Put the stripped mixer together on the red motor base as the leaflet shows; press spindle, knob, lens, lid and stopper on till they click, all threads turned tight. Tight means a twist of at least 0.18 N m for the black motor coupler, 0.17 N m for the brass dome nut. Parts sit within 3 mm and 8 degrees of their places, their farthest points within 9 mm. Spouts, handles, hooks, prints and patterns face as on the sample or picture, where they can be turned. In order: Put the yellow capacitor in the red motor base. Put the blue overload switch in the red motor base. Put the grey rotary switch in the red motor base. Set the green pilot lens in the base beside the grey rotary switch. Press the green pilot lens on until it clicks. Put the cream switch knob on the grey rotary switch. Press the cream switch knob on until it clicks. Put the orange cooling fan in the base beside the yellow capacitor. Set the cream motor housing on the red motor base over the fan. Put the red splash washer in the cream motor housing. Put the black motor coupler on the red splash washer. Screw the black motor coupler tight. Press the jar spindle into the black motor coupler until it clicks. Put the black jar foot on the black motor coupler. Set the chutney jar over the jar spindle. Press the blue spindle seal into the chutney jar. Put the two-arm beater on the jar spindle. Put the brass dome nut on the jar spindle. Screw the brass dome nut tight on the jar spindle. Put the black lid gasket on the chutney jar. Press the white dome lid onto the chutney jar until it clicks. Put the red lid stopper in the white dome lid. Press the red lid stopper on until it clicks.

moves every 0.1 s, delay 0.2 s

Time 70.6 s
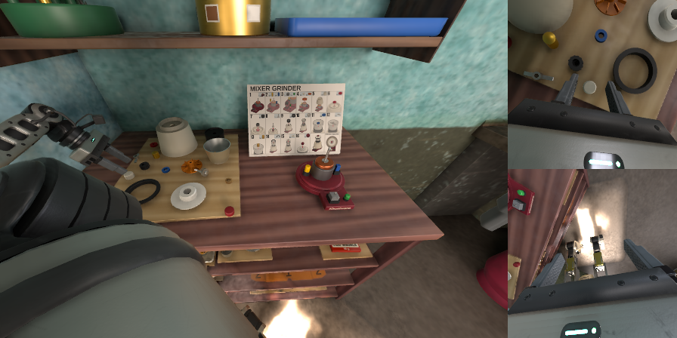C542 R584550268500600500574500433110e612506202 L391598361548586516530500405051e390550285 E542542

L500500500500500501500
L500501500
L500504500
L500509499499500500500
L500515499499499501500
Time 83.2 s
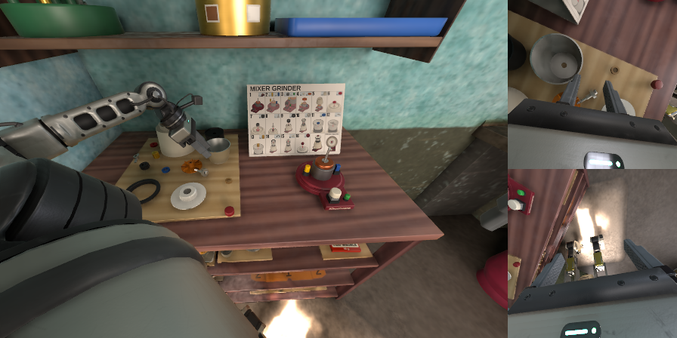C542 R584550268500600500574500433110e612506202 L458587369548587513526500404042e395547300 E542542

L468511512500497501500
L480507507
L491503503
L497501501
hold
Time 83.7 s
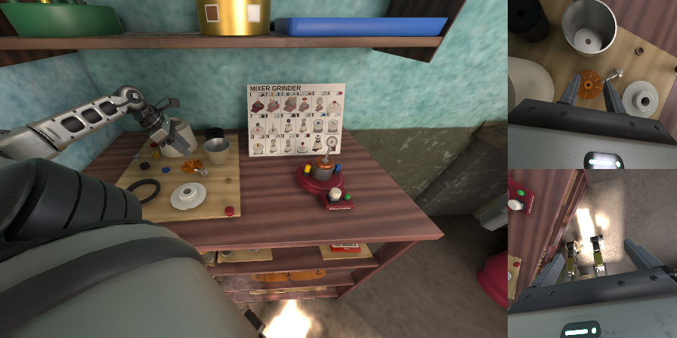C542 R584550268500600500574500433110e612506202 L443592374547587515530500404042e394547298 E542542

hold
L500503500500500500493
L500508501
L500515501
L500521500
L500523500
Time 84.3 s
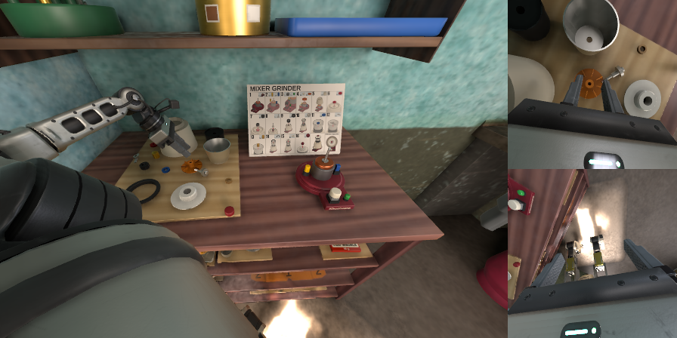C542 R584550268500600500574500433110e612506202 L443594374547587515530500405035e394547298 E542542

L500521500e501505500
L500516500
L500510501501499499500
hold
L500501500500500500500
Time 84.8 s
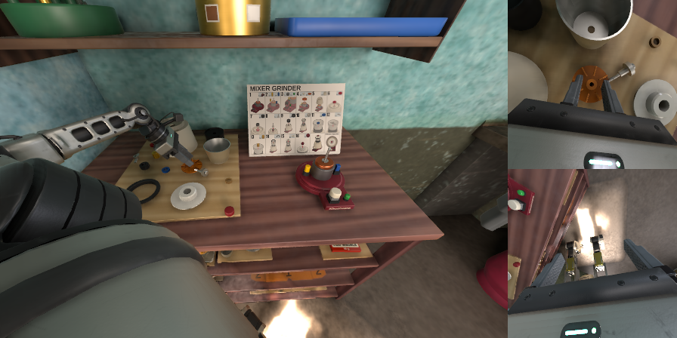C542 R584550268500600500574500433110e612506202 L443604374547587515530500405035e394549298 E542542

hold
L500500500500500500465
hold
hold
hold
